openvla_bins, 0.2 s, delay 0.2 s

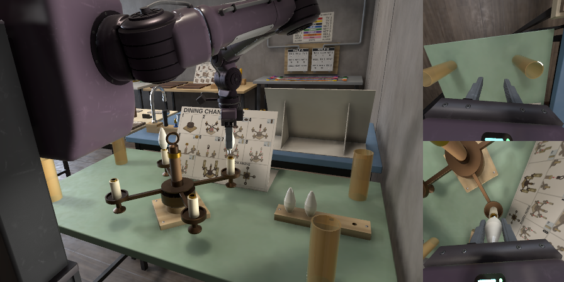R 60 6 935, 4 94 33, 6 -33 94, 33. L -504 -81 1184, 5 94 33, 60 -29 74, 46. Base. Camera 1308, -5 -94 -33

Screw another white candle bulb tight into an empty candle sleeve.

129 131 128 128 128 128 58 128 128 128 128 128 128 107 128 128 128
